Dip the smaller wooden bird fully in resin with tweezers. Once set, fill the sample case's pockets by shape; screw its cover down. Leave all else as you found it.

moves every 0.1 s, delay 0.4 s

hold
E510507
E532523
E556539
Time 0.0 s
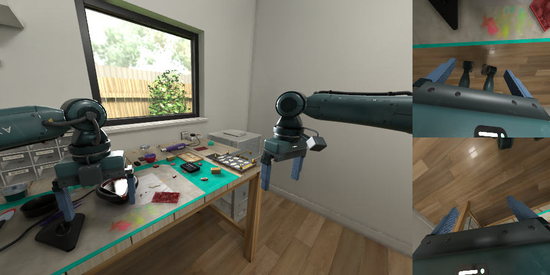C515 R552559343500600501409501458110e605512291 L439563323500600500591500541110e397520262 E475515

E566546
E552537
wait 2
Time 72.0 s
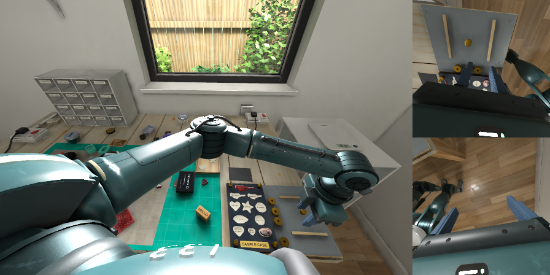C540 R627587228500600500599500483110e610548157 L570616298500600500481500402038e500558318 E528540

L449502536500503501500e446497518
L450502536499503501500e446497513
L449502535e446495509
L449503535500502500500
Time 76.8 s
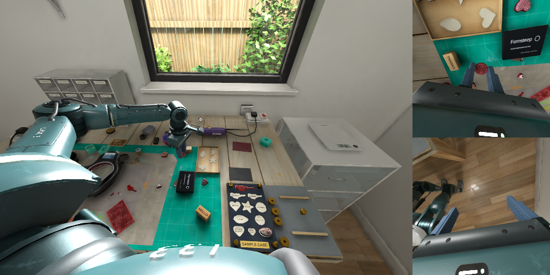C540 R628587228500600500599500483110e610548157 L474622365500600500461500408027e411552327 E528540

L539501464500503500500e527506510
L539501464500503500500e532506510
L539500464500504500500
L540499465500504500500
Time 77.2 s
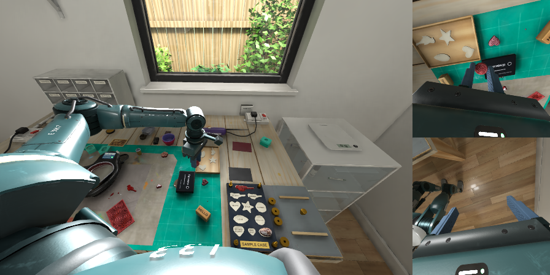C540 R627587228500600500599500483110e610548157 L491620350500600500456500410027e419552331 E528540

L540500465500504500500
L539500465500504499500
L540500464500504499500
L540500464500504500500e547504498
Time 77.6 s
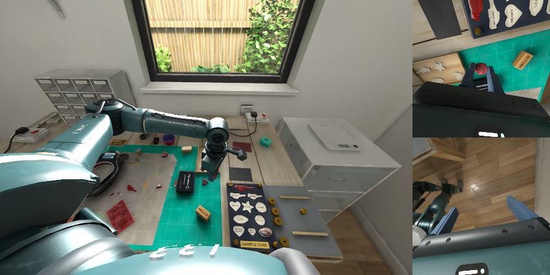C540 R627587228500600500599500483110e610548157 L509620333499600500451500413027e433555335 E528540

L539500465500504500500e548502495
L538500466500503499500e545503492
L534503470500503499500
L526509477500503500500
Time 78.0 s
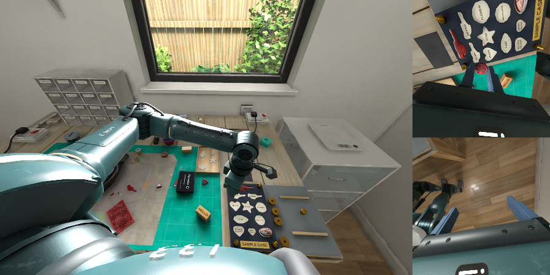C540 R627587228500600500599500483110e610548157 L526621317500600500446500416027e452559336 E528540

L515515486
L506518494
L501517499
L500513500
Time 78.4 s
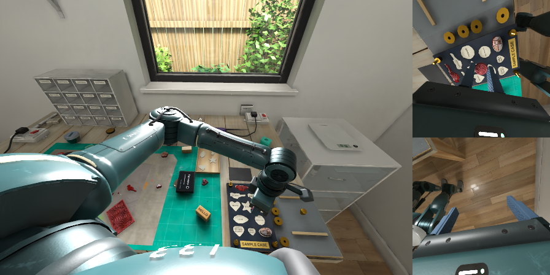C540 R627587228500600500599500483110e610548157 L542621303500600500442500419027e472560333 E528540

L500508500
hold
hold
hold
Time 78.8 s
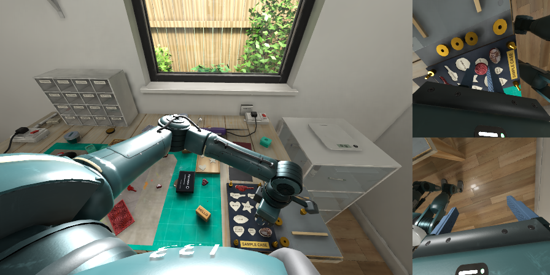C540 R627587228500600500599500483110e610548157 L544629301500600500441500419027e477564330 E528540

hold
hold
L501502499
L502504498
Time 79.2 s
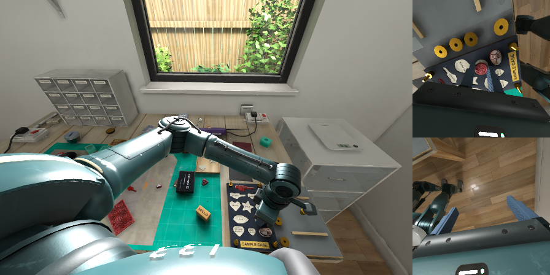C540 R627587228500600500599500483110e610548157 L544630301500600500441500419027e477565330 E528540

L501504498
L500504500500500499510
L500503500500500499506
L500499500
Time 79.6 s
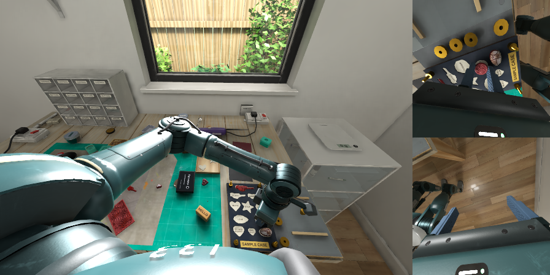C540 R627587228500600500599500483110e610548157 L545631300500600500441500419027e477566330 E528540

L500489500
L499480502500500501524
L493474511500498501500
L486475523500497500500
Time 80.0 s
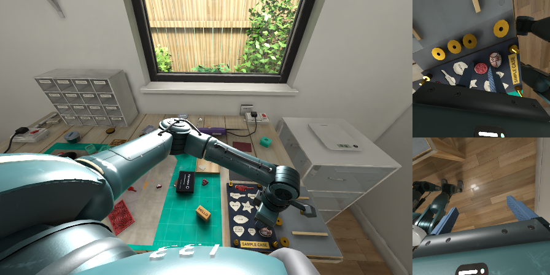C540 R627587228500600500599500483110e610548157 L545632300500600500441500419033e477567329 E528540

L479484534500495500500
L474495541500494500500
L473500543500494500500e465493508
L472501544500494500500e465493506
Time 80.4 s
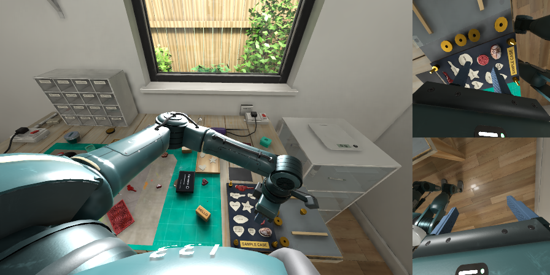C540 R627587228500600500599500483110e610548157 L543623303500600500443500418052e475563331 E528540

L473500544500494500500e467494504
L473500544500493500500e469495502
L473500543500493500500e474494501
L473500544500494500500
